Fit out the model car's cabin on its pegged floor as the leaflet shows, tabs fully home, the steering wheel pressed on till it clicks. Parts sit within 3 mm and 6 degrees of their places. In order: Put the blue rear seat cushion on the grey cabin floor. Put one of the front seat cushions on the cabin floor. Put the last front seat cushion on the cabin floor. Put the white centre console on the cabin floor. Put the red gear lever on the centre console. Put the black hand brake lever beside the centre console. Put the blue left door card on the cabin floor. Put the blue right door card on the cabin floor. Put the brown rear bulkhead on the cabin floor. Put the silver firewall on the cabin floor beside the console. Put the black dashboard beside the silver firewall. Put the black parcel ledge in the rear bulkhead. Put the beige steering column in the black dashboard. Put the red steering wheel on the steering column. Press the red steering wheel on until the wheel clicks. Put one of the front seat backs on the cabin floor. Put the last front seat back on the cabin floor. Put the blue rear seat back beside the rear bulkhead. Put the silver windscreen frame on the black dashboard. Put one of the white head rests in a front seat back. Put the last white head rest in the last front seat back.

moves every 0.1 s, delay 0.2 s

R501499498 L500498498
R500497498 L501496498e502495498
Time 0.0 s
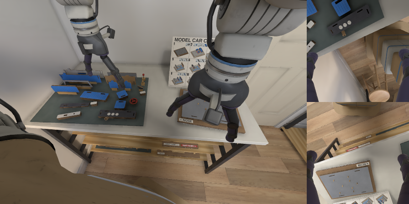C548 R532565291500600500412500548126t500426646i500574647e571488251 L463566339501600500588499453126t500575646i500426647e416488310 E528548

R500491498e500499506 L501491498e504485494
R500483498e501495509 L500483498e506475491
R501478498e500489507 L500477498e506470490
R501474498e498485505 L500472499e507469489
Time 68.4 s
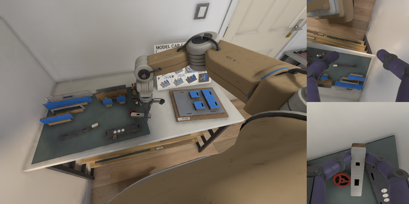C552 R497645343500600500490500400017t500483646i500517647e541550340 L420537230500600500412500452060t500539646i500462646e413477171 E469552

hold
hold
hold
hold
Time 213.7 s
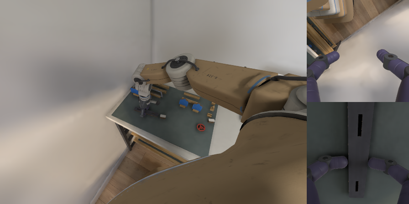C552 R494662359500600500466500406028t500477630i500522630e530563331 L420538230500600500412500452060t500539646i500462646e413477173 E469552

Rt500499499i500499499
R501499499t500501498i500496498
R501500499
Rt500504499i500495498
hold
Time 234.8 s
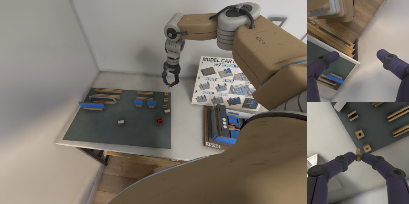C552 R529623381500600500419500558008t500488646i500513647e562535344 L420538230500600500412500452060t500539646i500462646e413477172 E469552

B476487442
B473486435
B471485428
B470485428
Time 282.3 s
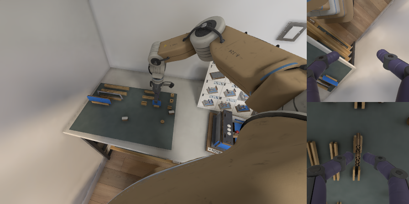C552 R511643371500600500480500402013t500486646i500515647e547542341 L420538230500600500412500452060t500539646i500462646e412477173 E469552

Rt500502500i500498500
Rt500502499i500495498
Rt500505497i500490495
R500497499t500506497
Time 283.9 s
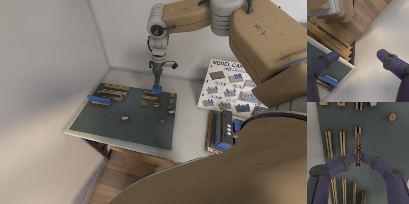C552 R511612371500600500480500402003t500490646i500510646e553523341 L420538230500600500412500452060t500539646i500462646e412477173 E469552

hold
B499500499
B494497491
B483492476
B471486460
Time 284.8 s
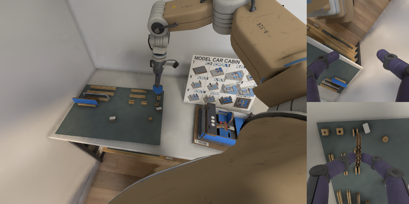C552 R512612370500600500480500402003t500490646i500510646e555522340 L421538229500600500412500452060t500539646i500462646e414478171 E469552

R498499499 B460482444
B468485455
B480490471
B491496488
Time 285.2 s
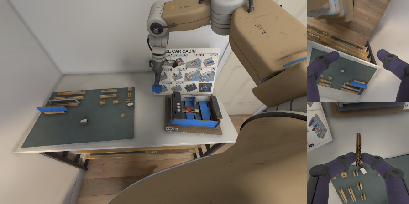C552 R511612371499600500480500402003t500490646i500510646e552523341 L419538230500600500412500452060t500539646i500462646e411477173 E469552

hold
hold
hold
hold
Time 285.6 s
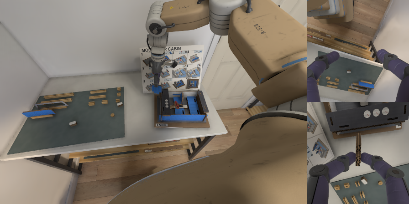C552 R510612371500600500480500402003t500490646i500510646e551523341 L419538230500600500412500452060t500539646i500462646e411477173 E469552

hold
hold
hold
hold
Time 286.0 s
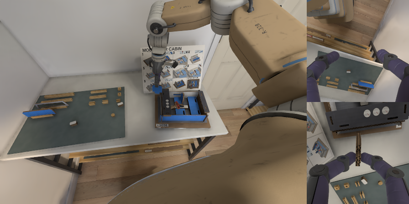C552 R511612371500600500480500402003t500490646i500510646e553523341 L420538230500600500412500452060t500539646i500462646e412477173 E469552

hold
R503489497500502500500
R508479495500507500500
R520480490500518500500
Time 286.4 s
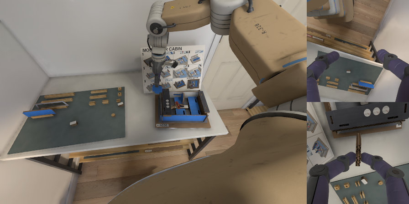C552 R511612371500600500480500402003t500490646i500510646e553523341 L420538230500600500412500452060t500539646i500462646e412477173 E469552

R531488485500530501500e536490500
R537495481500536501500e541495499
R539499480500537500500e543500497
R539502481499537500500e539501495
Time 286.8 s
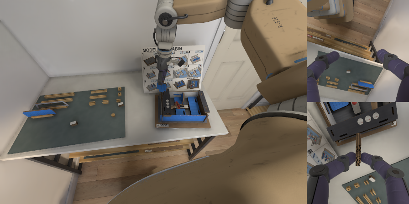C552 R519605367499600501455500411003t500490646i500510646e564518341 L420538230500600500412500452060t500539646i500462646e412477173 E469552

R538503481499537501500e538503493
R538507480499537500500e538508492
R536512481499536500500e536511491
R532520483499532500500e529518493
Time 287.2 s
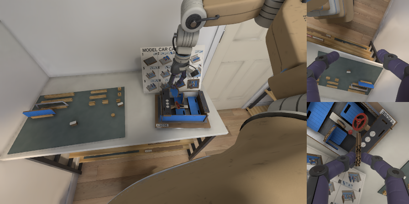C552 R535606359499600501414499449003t500490646i500510646e582518338 L419538230500600500412500452060t500539646i500462646e412477173 E469552

R525527487499525500500e522519495
R515530491499516500500e510519499
R508530494500508500500
R503528497500503500500
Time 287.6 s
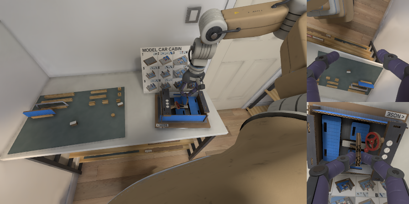C552 R548615352499600501400499493003t500490646i500510646e595525335 L419538230500600500412500452060t500539646i500462646e412477173 E469552

R501525498
R500519499
R501512499
R500505498
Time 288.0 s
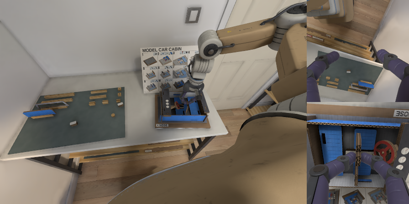C552 R551628350499600500400499501003t500490646i500510646e595532336 L419538230500600500412500452060t500539646i500462646e411477173 E469552

R500501499
hold
hold
hold
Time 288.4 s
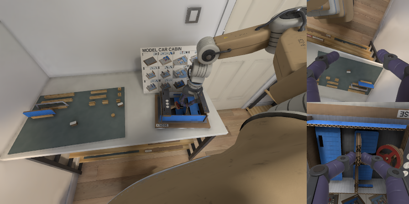C552 R551632351499600500400499500003t500490646i500510646e595534336 L419538230500600500412500452060t500539646i500462646e411478173 E469552

hold
hold
R499498499
hold
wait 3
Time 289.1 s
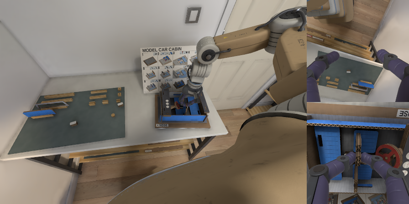C552 R550632351499600500400499500003t500490646i500510646e595534336 L419538230500600500412500452060t500539646i500462646e411477173 E469552

R500499498501501500500
R500501498
R500502498
R501503499
R501504499e500508500
R500505499
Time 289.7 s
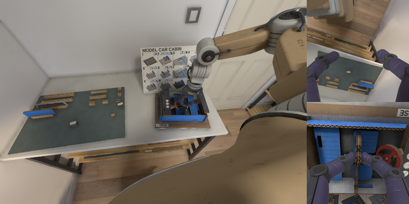C552 R550633351499600501400499501003t500490646i500510646e595535336 L419538230500600500412500452060t500539646i500462646e411477173 E469552

R500504499
R500503499
R500504499
R500503499
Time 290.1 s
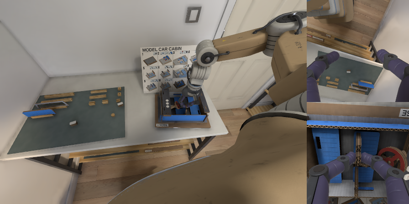C552 R551635351499600501400499501003t500490646i500510646e595537336 L419538230500600500412500452060t500539646i500462646e412477173 E469552

hold
hold
Rt500505498i500493498
Rt500502499i500498499
Rt500499500i500501500
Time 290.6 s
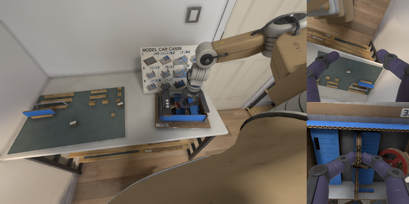C552 R551636351499600501400499501004t500490646i500511646e594537337 L419538230500600500412500452060t500539646i500462646e412477173 E469552

Rt500497500i500503500
Rt500495500i500505500
Rt500491500i500508500
Rt500493500i500505500
Rt500496500
R500497498
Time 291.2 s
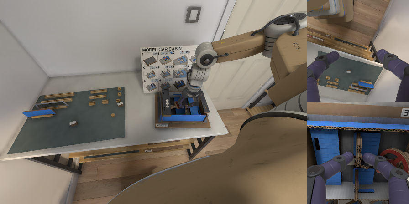C552 R551636351499600501400499501017t500483646i500517646e594537336 L419538230500600500412500452060t500539646i500462646e412477173 E469552

R500490498
R500482499
R500472499
R500466499
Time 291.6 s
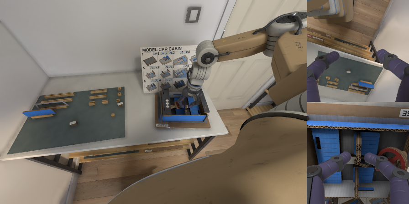C552 R551634350499600501400499501021t500481646i500518646e595537336 L419538230500600500412500452060t500539646i500462646e412477173 E469552

R500467499
R500472499
R500480499
R500487499
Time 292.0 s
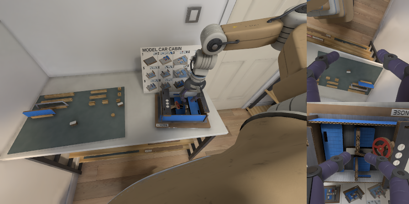C552 R551621351498600502400498501021t500481646i500518646e598532334 L419538230500600500412500452060t500539646i500462646e412477173 E469552

R500493499
hold
hold
Ri500501500
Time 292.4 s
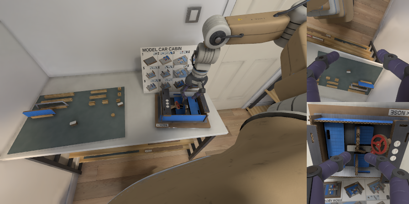C552 R551616351499600501400499501021t500481646i500518646e599530334 L419538230500600500412500452060t500539646i500462646e412477173 E469552

Rt500487503i500513503
Rt500457503i500541503
Rt500437493i500563493
Rt500436480i500569481
Rt500457478i500550478
Rt500478485
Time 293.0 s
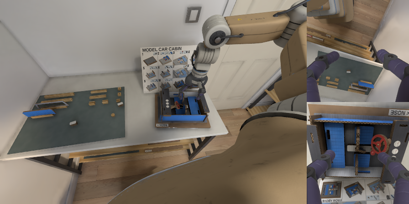C552 R551616351499600501400499501094t500442649i500553650e598530334 L419538230500600500412500452060t500539646i500462646e412477173 E469552

Rt500494495
Rt500495494
hold
B501501501
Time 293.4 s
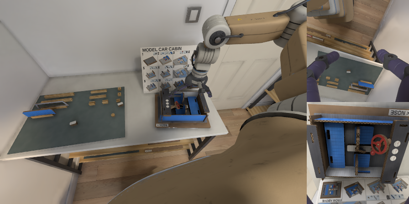C552 R551616351499600501400499501126t500400629i500601629e598530334 L419538230500600500412500452060t500539646i500462646e412477173 E469552

B505503507
B511508517
B517513527
B523518536
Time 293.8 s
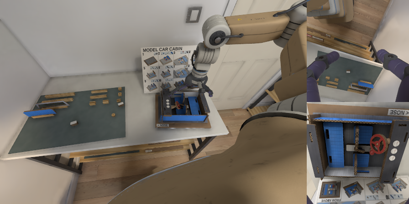C552 R550616351498600501400498501126t500399627i500602629e598530334 L419538230500600500412500452060t500539646i500462646e411477174 E469552

B528522545
R499498499 B533527553
B537530560
B540533565
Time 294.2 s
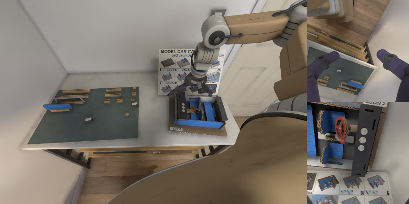C552 R550616351499600501400499501126t500400627i500602629e597529334 L419538230500600500412500452060t500539646i500462646e411477173 E469552

B542535568
B544536571
B545537573
B545538572
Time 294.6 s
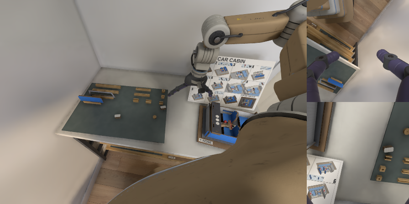C552 R550616350499600501400499501126t500400627i500602629e598529334 L419538230500600500412500452060t500539646i500462646e411477173 E469552

B543536569
B542534567
B539532562
B535529556
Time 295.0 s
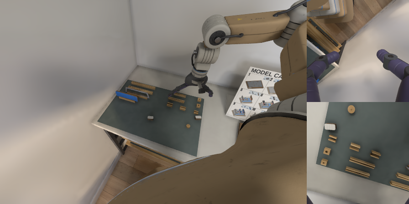C552 R551616350499600501400499501126t500400627i500602629e599529333 L419538230500600500412500452060t500539646i500462646e412477172 E469552

B531525550
B526520541
B519515531
B514511522
